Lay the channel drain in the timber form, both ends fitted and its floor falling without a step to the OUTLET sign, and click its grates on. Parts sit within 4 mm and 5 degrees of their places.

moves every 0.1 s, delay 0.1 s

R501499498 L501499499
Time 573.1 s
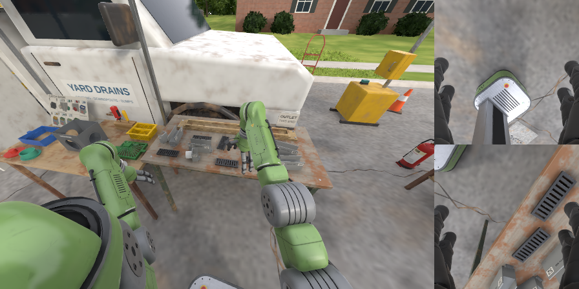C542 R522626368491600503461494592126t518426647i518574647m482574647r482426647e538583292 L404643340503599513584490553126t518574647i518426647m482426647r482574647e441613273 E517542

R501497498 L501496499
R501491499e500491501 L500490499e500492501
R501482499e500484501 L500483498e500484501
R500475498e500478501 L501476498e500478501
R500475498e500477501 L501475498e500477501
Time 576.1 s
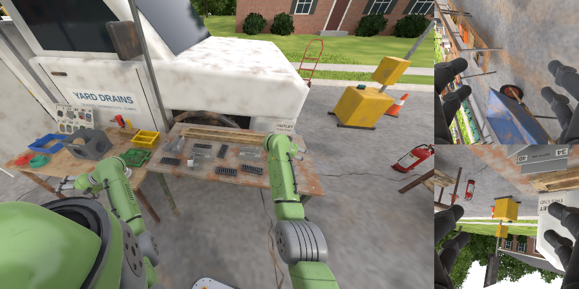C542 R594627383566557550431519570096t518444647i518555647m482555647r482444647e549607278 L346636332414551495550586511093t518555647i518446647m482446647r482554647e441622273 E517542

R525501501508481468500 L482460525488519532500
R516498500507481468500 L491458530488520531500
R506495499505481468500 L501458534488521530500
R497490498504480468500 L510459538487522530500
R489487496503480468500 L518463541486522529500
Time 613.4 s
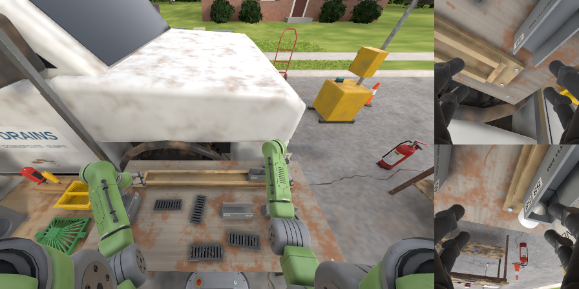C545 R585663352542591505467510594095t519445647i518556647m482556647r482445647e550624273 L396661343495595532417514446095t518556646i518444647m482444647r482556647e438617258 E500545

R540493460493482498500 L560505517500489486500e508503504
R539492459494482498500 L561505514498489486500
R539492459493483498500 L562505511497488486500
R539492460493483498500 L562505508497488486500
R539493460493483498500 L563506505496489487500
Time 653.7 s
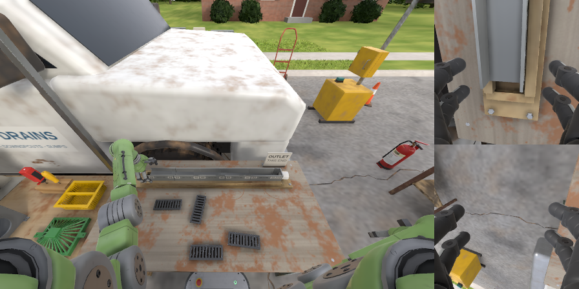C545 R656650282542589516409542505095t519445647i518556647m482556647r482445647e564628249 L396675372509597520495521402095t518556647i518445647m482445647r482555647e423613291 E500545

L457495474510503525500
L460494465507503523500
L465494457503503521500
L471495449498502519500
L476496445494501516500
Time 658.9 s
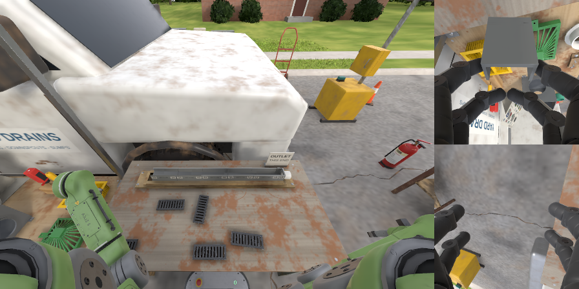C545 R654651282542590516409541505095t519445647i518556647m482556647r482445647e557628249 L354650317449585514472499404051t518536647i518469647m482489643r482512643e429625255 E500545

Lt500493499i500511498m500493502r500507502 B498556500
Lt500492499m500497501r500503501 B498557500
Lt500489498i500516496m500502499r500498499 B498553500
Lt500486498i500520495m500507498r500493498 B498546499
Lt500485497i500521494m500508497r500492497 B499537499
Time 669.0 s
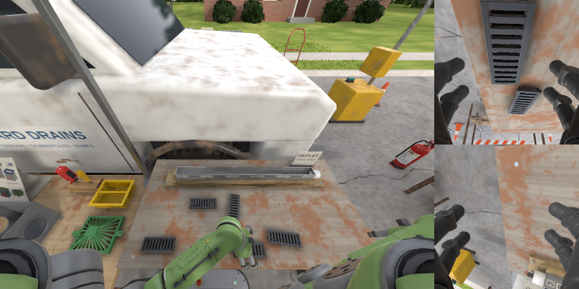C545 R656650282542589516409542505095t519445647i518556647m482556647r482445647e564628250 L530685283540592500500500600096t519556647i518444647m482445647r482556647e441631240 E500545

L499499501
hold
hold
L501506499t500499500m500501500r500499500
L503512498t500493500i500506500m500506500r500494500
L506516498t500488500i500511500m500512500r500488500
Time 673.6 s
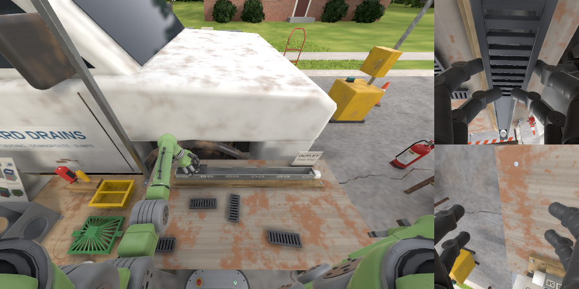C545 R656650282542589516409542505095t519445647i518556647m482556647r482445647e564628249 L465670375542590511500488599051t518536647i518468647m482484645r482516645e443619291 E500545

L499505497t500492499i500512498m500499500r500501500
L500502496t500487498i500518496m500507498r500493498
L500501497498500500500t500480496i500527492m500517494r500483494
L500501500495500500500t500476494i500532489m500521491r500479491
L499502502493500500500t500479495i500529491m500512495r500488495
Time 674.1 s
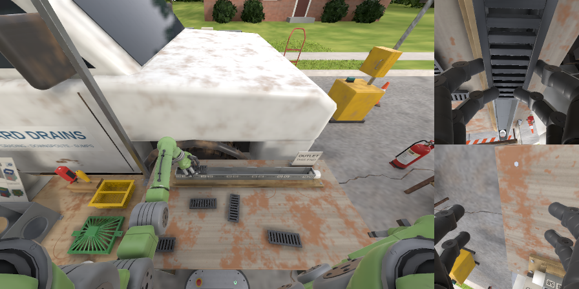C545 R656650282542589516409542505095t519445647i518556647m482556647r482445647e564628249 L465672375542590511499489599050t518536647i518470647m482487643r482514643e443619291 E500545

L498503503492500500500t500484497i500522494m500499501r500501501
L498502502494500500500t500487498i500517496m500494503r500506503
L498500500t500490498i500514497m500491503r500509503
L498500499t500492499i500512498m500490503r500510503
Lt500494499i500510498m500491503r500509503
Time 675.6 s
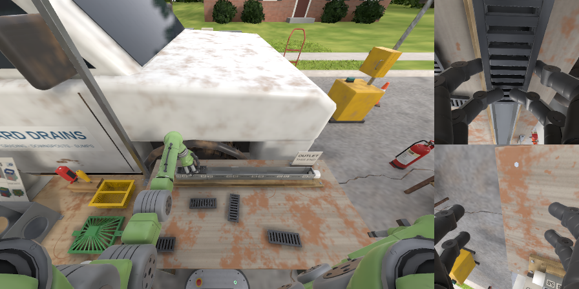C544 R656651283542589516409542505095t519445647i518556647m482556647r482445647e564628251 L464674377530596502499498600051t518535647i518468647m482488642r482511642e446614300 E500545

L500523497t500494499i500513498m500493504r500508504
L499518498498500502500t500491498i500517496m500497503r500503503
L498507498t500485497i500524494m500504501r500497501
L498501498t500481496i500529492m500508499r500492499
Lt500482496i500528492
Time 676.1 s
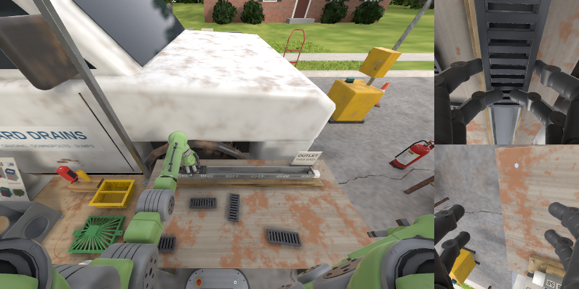C544 R656651283542589516409542505095t519445647i518556647m482556647r482445647e563628251 L464674377524597502499499600051t518535646i518468647m482489641r482512641e447614300 E500545

L499501498t500484497i500526493m500503500r500496500
Lt500489498i500522495m500496503r500506503
Lt500492499i500518497m500492504r500509504
Lt500495499i500509499m500497501r500504502
Lt500499499i500499500m500501499r500498499
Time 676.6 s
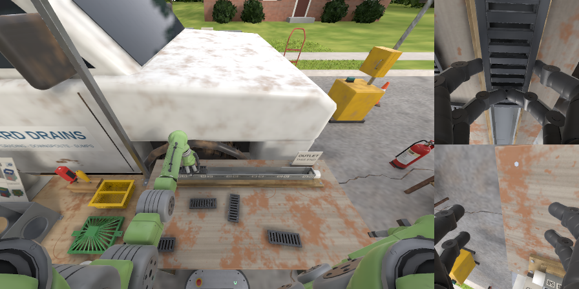C545 R656650282542589516409542505095t519445647i518556647m482556647r482445647e564628249 L464674376523597501499499600051t518535647i518468647m482493641r482509641e447614299 E500545

Lt500499499m500500499r500499499
Lt500500499i500498500m500499500r500500499
L499501498t500501500i500498500m500498500r500502500
Lt500502501i500497500m500497501r500503501
Lt500508500i500492499m500480504r500519504
Lt500514500i500487499m500461505r500538505
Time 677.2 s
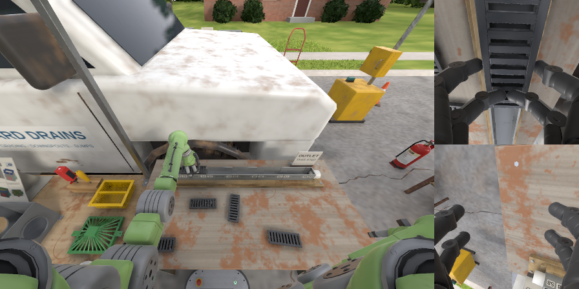C545 R656650282542589516409542505095t519445647i518556647m482556647r482445647e564628249 L464674376523597501499500600056t518537646i518465647m482492640r482509640e447614298 E500545

Lt500517499i500484499m500448503r500551503
Lt500517500i500482500m500442498r500556498
Li500488500m500460497r500535498
Lt500504500i500494500m500494500r500505500
Lt500499500i500499500m500511503r500489503
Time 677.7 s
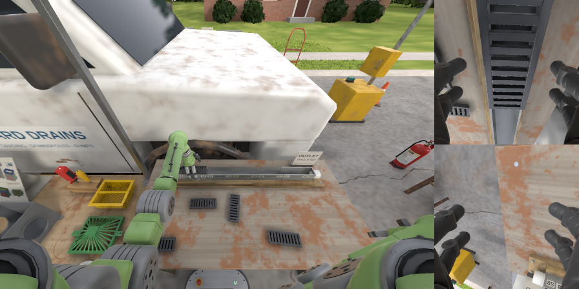C545 R656650282542589516409542505095t519445647i518556647m482556647r482445647e564628249 L464675376523597500499500600100t518560647i518444647m482429643r482570643e448614298 E500545

Lt500496500i500501500m500514504
Lm500508502r500493502
Lm500504501
hold
hold
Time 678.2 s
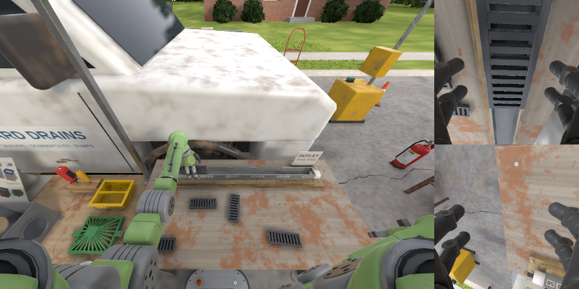C545 R656650282542589516409542505095t519445647i518556647m482556647r482445647e564628249 L464674376523597500499500600096t518556647i518444647m482443647r482557647e448614298 E500545

L501495498
L504486495
L514482487500501499500
L527484477501501497500
L538491469501501496500
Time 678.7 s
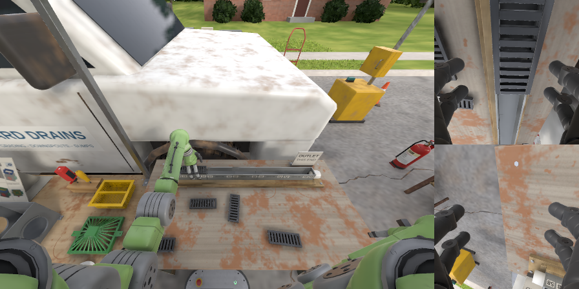C545 R656650282542589516409542505095t519445647i518556647m482556647r482445647e564628249 L471668370525597501500499600096t518556647i518444647m482444647r482556647e450615293 E500545

L545498464500502496500e513514471
L548504462500502496500e512515470
L548508462500502496500e511514470
L547509462500502496500e509512473
L547509462500502495500e508511475
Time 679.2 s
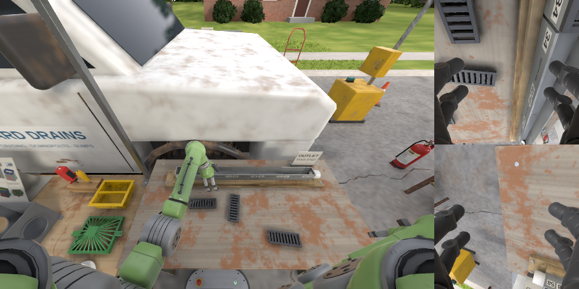C545 R656650282542589516409542505095t519445647i518556647m482556647r482445647e564628249 L497670351531595502503497600096t518556647i518444647m482444647r482556647e456622277 E500545

L548509462500502495500e507510477
L548508462500501496500e507509479
L548508462499501496500e507508482
L547508462499502496500
L547509463499502496500
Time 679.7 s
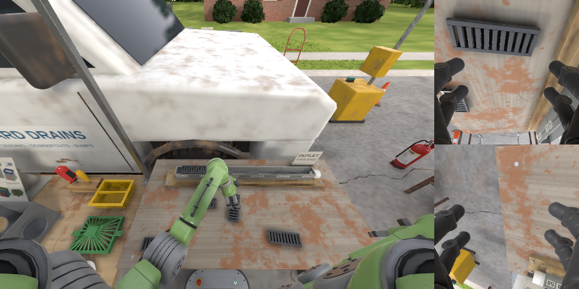C545 R656650282542589516409542505095t519445647i518556647m482556647r482445647e564627250 L523674331537593501506497600096t518556647i518444647m482444647r482556647e460626265 E500545

L547509463499502497500
L547508462499502497500
L547508462499502497500
L548508463499502497500
L548508463499502497500
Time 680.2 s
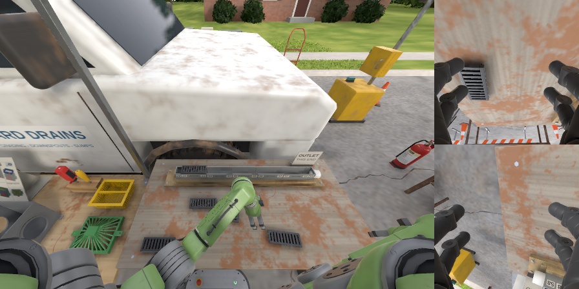C545 R656650282542589516409542505095t519445647i518556647m482556647r482445647e564627250 L547679313540591498509498600096t518556647i518444647m482444647r482556647e465628261 E500545

L546508464499502497500
L542507467498502497500
L534505473
L524504480499501498500
L514502488
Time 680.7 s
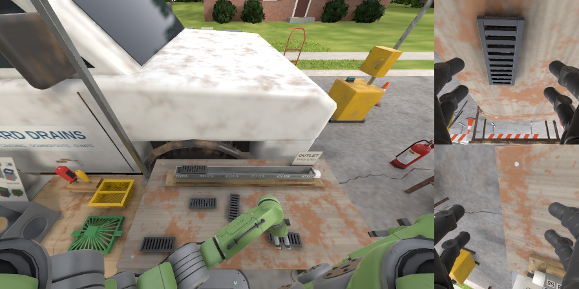C545 R655650282542589516409542505095t519445647i518556647m482556647r482445647e563627250 L571683295544590495512500599096t518556647i518444647m482444647r482556647e476627260 E500545

hold
L500499499
hold
hold
L502505499t500497500i500505500m500506500r500495500
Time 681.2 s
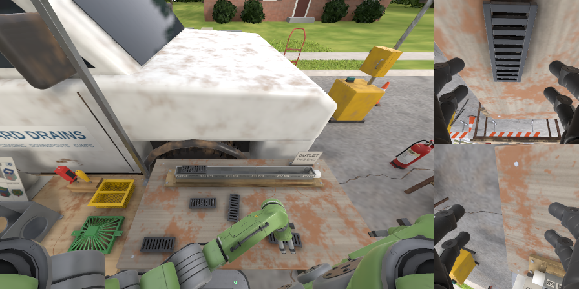C545 R656650282542589516409542505095t519445647i518556647m482556647r482445647e563627250 L572683294544589494512500599096t518556647i518444647m482444647r482556647e477627260 E500545

L506512499t500491500i500511500m500511500r500489500
L508517499t500490500i500512500m500512500r500488500
L509518499501499500500t500491500i500512500m500512500r500488500
L507517499t500494500i500512500m500512500r500488500
L505513498t500496500i500512500m500512500r500488500
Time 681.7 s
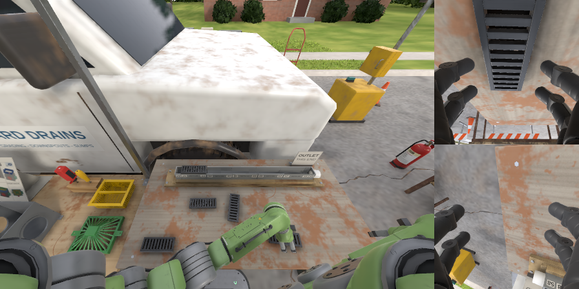C545 R656650282542589516409542505095t519445647i518556647m482556647r482445647e563627250 L576691294544590495511500599072t518545647i518457647m482457647r482543647e480627261 E500545

L503507499t500495500i500512500m500512500r500488500
Lt500493500i500505500m500505500r500495500
L499500499t500489500i500505500m500505500r500495500
Lt500499500m500502500
Lt500485497i500525493m500524493r500476493
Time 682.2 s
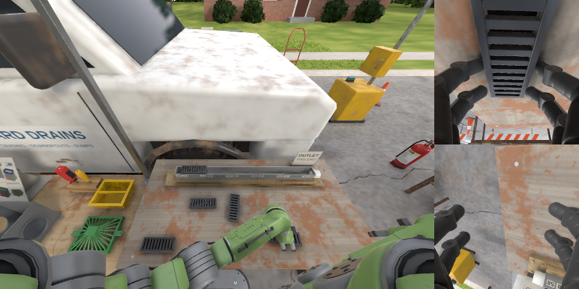C545 R656650282542589516409542505095t519445647i518556647m482556647r482445647e563627250 L578694294544590495511500599053t518536647i518467647m482469647r482531647e482628262 E500545

Lt500471490i500546479m500543480r500457480
Lt500458483i500555466m500551468r500449468
Lt500462485i500550471m500530481r500469481
L496497503t501464488i500548477m500519491r500481491
L489494510t501471492i500540484m500512497r500488497
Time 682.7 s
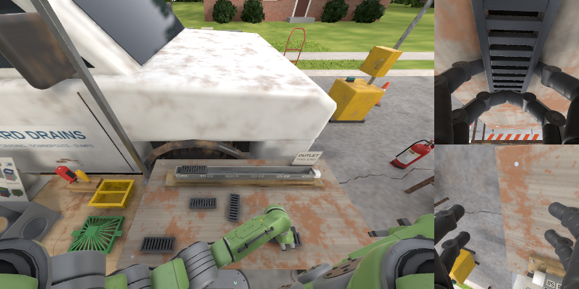C545 R655650282542589516409542505095t519445647i518556647m482556647r482445647e563627250 L577694294544590495511500599049t518535646i518471646m482495638r482505638e481628262 E500545

L480491520501499499500t500478495i500532490m500504501r500496501
L470488530502499499500t500484497i500525493m500498502r500502502
L463485537502499500500t500488498i500520495m500494502r500506502
L460483542502498500500t500490499i500517497m500492503r500508503
L459482543502498500500t500492499i500514497m500491503r500510503
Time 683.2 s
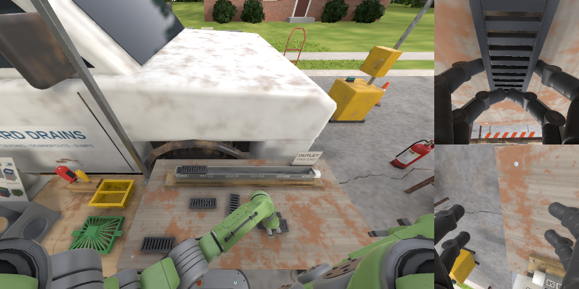C545 R656650282542589516409542505095t519445647i518556647m482556647r482445647e563627250 L561687311545589499509497600051t519536646i518470647m482490642r482510642e472629264 E500545

L459482543502498500500t500492499i500512498m500491503r500509503
L459482544502498500500m500495501r500505501
L458482544502498500500t500488498i500517496m500502499r500498499
L458483544502498501500t500484497i500523493m500509496r500491496
L458483544503498501500t500481496i500527491m500513495r500487495
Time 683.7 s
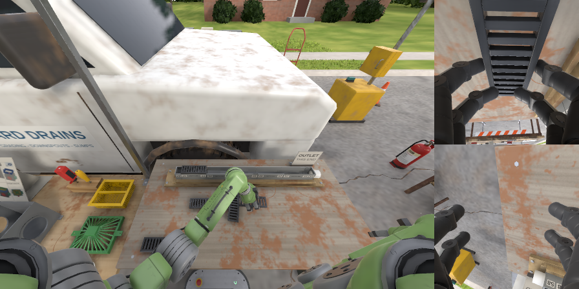C545 R656650282542589516409542505095t519445647i518556647m482556647r482445647e564627250 L541679333546589503506494600051t519537647i518470647m482484644r482516644e466627269 E500545

L458482544503498500500
L458482543502498500500t500483497i501524493m500503500r500497500
L458482543502498500500t500486498i501520495m500496502r500504502
L458483543502498501500t500489498i501516496m500492503r500508503
L460485541503498501500t500491499i501513497m500491503r500509503
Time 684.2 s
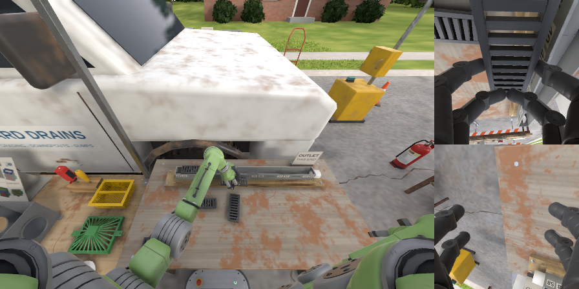C545 R656650282542589516409542505095t519445647i518556647m482556647r482445647e564627249 L516669360546589508502490599051t519537647i518470647m482490642r482510642e461621283 E500545

L463487538503498500500t500492499i501511498m500491503r500509503
L469495531t500491498i501513497m500496501r500504501
L479503520t500488498i501517496m500502499r500497499
L489507510501499500500t500484497i501523494m500509497r500490497
Lt500481496i501526492m500512495r500488495
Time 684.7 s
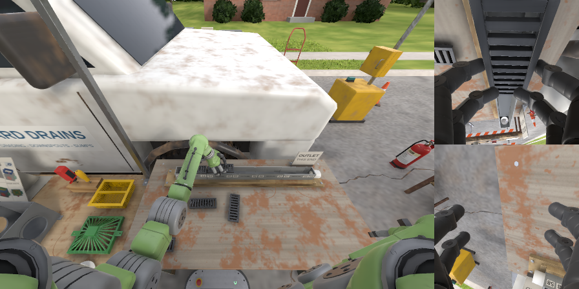C545 R656650282542589516409542505095t519445647i518556647m482556647r482445647e564627249 L503667374546588510501488599051t519537647i518470647m482484644r482516644e458617292 E500545

Lt500482496i501526492m500509497r500492497
Lt500485497i501522494m500501500r500499500
Lt500488498i501518496m500494503r500506503
Lt500491499i501514497m500491504r500509504
L498500499t500493499i501511497m500489503r500511503
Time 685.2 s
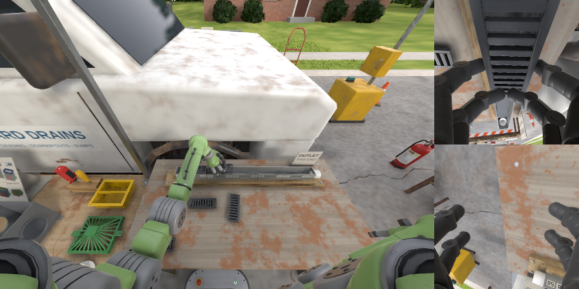C545 R656650282542589516409542505095t519445647i518556647m482556647r482445647e564627249 L503668375546588511500487599051t519536647i518470647m482490643r482510643e457617292 E500545

L498502498500501499500t500494499i502510498m500491502r500509502
L497504498i502510498m500495501r500505501
L498506498500501499500t500489498i502515496m500502499r500498499
L499506498t500484497i502523493m500511496r500489496
L499503497t500477495i502532489m500520492r500480492
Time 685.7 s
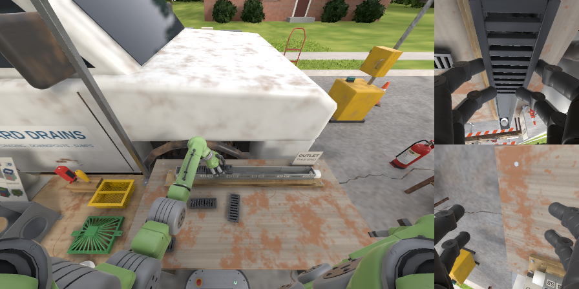C545 R656650282542589516409542505095t519445647i518556647m482556647r482445647e564627249 L502670374547588510501488599051t519537647i518470647m482482645r482518645e457618292 E500545

L499501496i502532489
L499501498497500500500t500480495i502529490m500507497r500493497
L499501501493500500500t499484497i502522494m500497502r500503502
L498502503492500500500t499487498i502517496m500493503r500507503
L498502503493500500500t500490499i502514497m500491504r500509504
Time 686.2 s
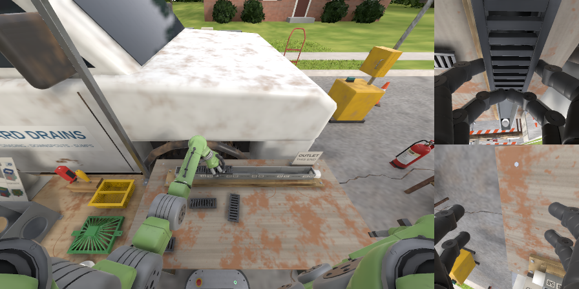C545 R656650282542589516409542505095t519445647i518556647m482556647r482445647e564627249 L502672375547588503501496600050t518537647i518471647m482492642r482508642e457615297 E500545

L497501501496500500500t500491499i502512498m500490503r500510503
L497500500t500492499i502511498
Lt500490498i502514497m500498500r500502500
Lt500487498i502518496m500504499r500496499
Lt500482496i502525493m500511496r500489496
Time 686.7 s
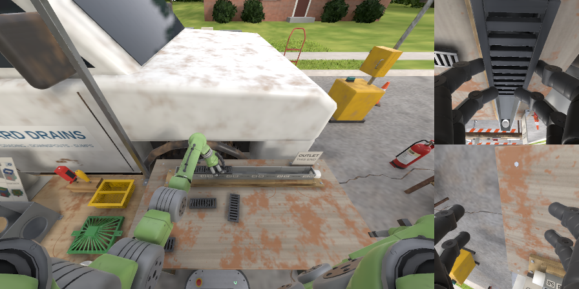C545 R656650282542589516409542505095t519445647i518556647m482556647r482445647e564627249 L501672375547588500501500600051t518537647i518470647m482484644r482517644e457613299 E500545

Lt500480496i502528491m500513495r500487495
Lt500483496i502525492m500507497r500493497
L500502499500500504500t500486497i502521494m500498501r500502501
L501505499500499508500t500489498i502517496m500493503r500507503
L501507499500499510500t500491499i502514497m500491504r500509504
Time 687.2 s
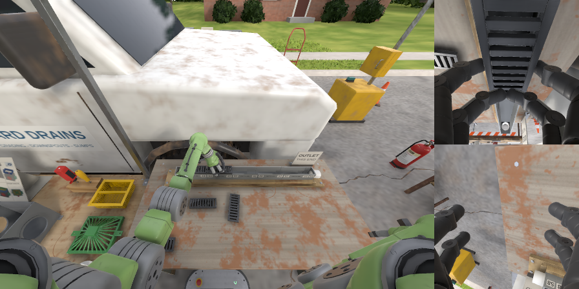C545 R656650282542589516409542505095t519445647i518556647m482556647r482445647e564627250 L502672375542591500500500600050t518536647i518470647m482490642r482510642e459613300 E500545

L502509498500500510500t501493499i502512498m500491503r500509503
L502515498500500512500i502511498m500493502r500507502
L503522498499500514500t501492499i502514497m500497501r500504501
L501524497499500510500t500489499i500518497m500501501r500500501
L500522497t500485497i500525494m500507500r500495500
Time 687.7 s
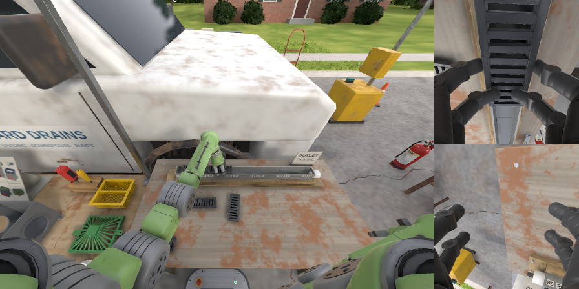C544 R656650283542589516409542505095t519445647i518556647m482556647r482445647e564628252 L503674378524597502501498600051t518535647i518468647m482485641r482514642e464610304 E500545

L498513498t500480495i500532490m500513497r500488497
L497504498i500531490m500513498
L497501498t500481495i500529491m500507498r500491498
Lt500485497i500524494m500498502r500502502
L498500497500500501500t500489498i500520496m500493503r500506503
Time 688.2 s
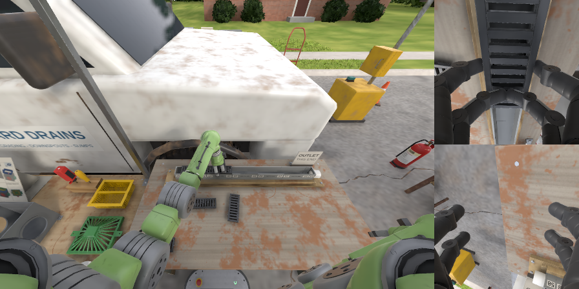C545 R656650282542589515409542505095t519445647i518556647m482556647r482445647e563627249 L502673375522597500500500600050t518535647i518469647m482494640r482507640e464609301 E500545

Lt500492499i500516497m500491504r500509504
Lt500492499i500513498m500489504r500511504
Lt500493499i500510498m500489504r500511504
R498500501 Lt500495499i500507499m500492503r500508503
R493501508500498501500 L499502498t500498500i500503500m500499501r500501501
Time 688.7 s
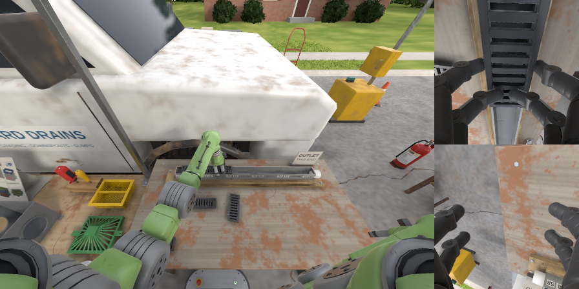C545 R656650282542589516409542505095t519445647i518556647m482556647r482445647e564627249 L502673375522598500500500600052t518537647i518469648m482489642r482511642e465609302 E500545

R486502517501496501500 Lt500501500i500500499m500502500r500498500
R477503529501494502500 Lt500501500i500499500m500501500r500499500
R469505540501491503500 Lt500502500i500499500m500499500r500501500
R465506547502489503500 Lt500502500i500498500m500498500r500502500
R462506549502489503500 L498500498t500506500i500495500m500491502r500509502
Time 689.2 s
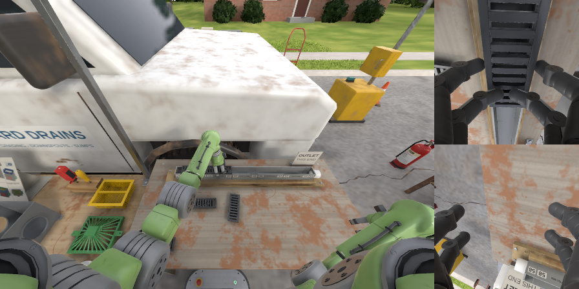C545 R645652297537590521408539495095t519445647i518556647m482556647r482445647e560628251 L502673375522598500500500600056t518539647i518467648m482489642r482511642e465609302 E500545

R460507548502489504500 L493493496501499501500t500510500i500490499m500472504r500527504
R458507547503488504500 L485486494502497502500t500514499i500486499m500456503r500543503
R455507543503488503500 L471481490505494503500t500516499i500483499m500462502r500538502
R452507539502488503500 L457481486507492505500t500514500i500485500m500476501r500524501
R448506535501488504500 L449484483508491506500t500507500i500490500m500491501
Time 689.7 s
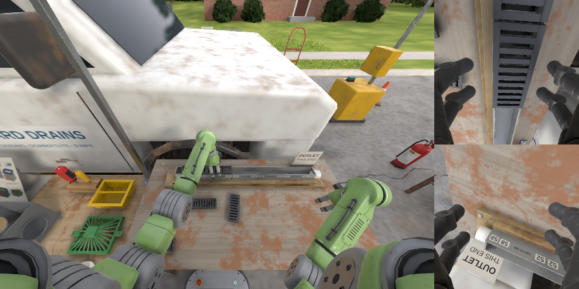C545 R622656323527591530409534477095t519445647i518556647m482556647r482445647e555628252 L493667372518598507494494600089t518556646i518452647m482449646r482551646e461612295 E500545

R446506533501488504500 L446487482508490506500t500501500
R444508530501488504500 L446489482508490506500t500497500
R442509526501487504500 L446489483508490506500t500496500
R441508521501487504500 L446488484508490505500t500497500
R440507518500488504500 L445488483508490504500
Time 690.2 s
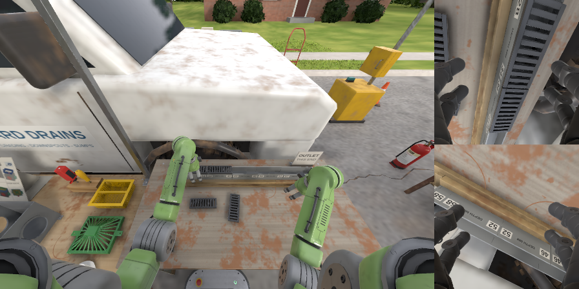C545 R592661340513593536415529457095t519445647i518556647m482556647r482445647e551629253 L464660364505597525477477595097t518558647i518445647m482444647r482557647e452620276 E500545

R438507514500488504500 L445489483507490504500
R437507511500488505500 L445489483507490504500
R437507509500488505500 L445488483506490504500
R438508506499488504500 L446488483505490504500
R438508503499489504500 L446489484504491503500
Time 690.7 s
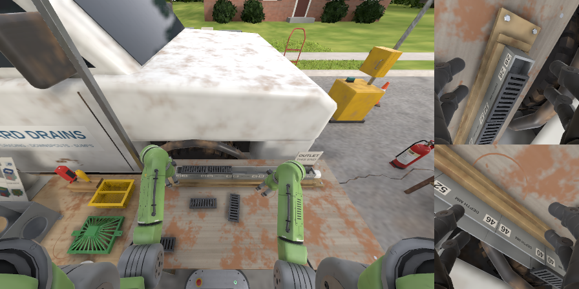C545 R555665348498593536426523437095t519445647i518556647m482556647r482445647e546629252 L431653355492592538461462584096t518557647i518445647m482444647r482557647e445624260 E500545

R437507502499489505500 L446489484504491503500
R437508499499488505500 L446488484503490503500
R437507496500488505500 L446488484502490502500
R437507493500488505500e497500500 L446488484501490502500e490501504
R438508491499488504500 L446488483501490502500
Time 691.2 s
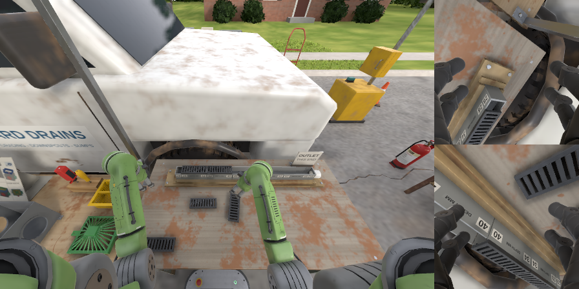C545 R523669347486593533438517424095t519445647i518556647m482556647r482445647e544629252 L404648347483590540450457575096t518557647i518445647m482444647r482557647e441624257 E500545

R439508488499488504500 L446487484500490502500
R439507485499488504500 L447487484499490502500
R440508480499488504500 L447487484499491502500
R442507477499488504500 L447488484499491502500
R444508472498488504500 L449488485499490502500
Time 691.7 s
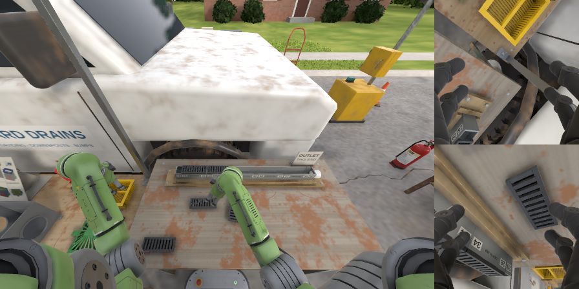C545 R490673339474593526455513411095t519445647i518556647m482556647r482445647e540629254 L374641339474590536438456565096t518557647i518445647m482444647r482557647e433622262 E500545

R446507469498488504500 L453489486499491502500
R448507465498488504500 L464491488500493502500
R451507461498489503500 L476493492500495502500
R454507458497489503500 L489495496
R457507455497489503500
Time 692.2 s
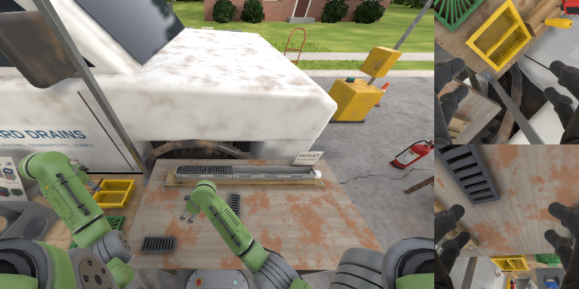C545 R461678320465592517475508404095t519445647i518556647m482556647r482445647e536630254 L354637333468589531431455557096t518557647i518445647m482444647r482557647e424618266 E500545

R459507452497489503500
R460507452497489503500 L502499499
R462506455497490503500
R466505459497491503500
R474504468498493503500
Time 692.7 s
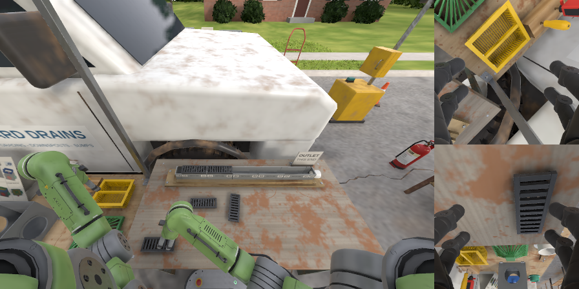C545 R437682293459591504495502400095t519445647i518556647m482556647r482445647e530631252 L354637333468589531432455557096t518557647i518445647m482444647r482557647e423617266 E500545

R483503479498495502500 L501499499
R493501489499497501500
hold
hold
hold
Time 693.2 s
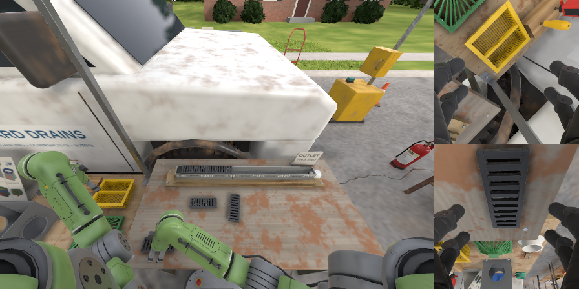C545 R432683287457590500500500400095t519445647i518556647m482556647r482445647e528631252 L354637333468589531432455557096t518557647i518445647m482444647r482557647e423617266 E500545

hold
hold
R500499500
L502499498
R500500499
hold
